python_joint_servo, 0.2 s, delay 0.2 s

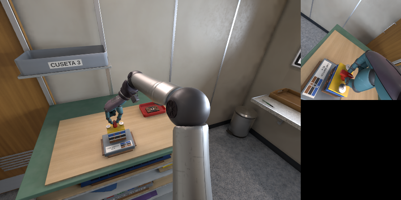R joints 16 35 23 69 28 76 -90, 587 106 150, -1 5 -100, 5 100 5, 4, tips 14 34 124, 16 60 126, 7 45 63, -10 42 56, -22 42 51. Torso joints 600. Base. Camera 26 123 626, 78 -29 -55, -34 -94 0
arm.servo_j([0.276, 0.614, 0.401, 1.201, 0.482, 1.322, -1.577])
arm.gripper.move(0.004)
arm.move_thumb(0.014, 0.034, 0.124)
arm.move_index(0.016, 0.060, 0.126)
arm.move_middle(0.007, 0.045, 0.063)
arm.move_ring(-0.010, 0.042, 0.056)
arm.move_little(-0.022, 0.042, 0.051)
torso.move(0.600)
base.move(0.000, 0.000, 0.000)

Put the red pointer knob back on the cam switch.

arm.servo_j([0.276, 0.616, 0.401, 1.200, 0.481, 1.322, -1.576])
arm.gripper.move(0.040)
arm.move_thumb(0.015, 0.009, 0.124)
arm.move_index(0.015, 0.085, 0.125)
arm.move_middle(0.007, 0.044, 0.070)
arm.move_ring(-0.010, 0.040, 0.062)
arm.move_little(-0.021, 0.040, 0.054)
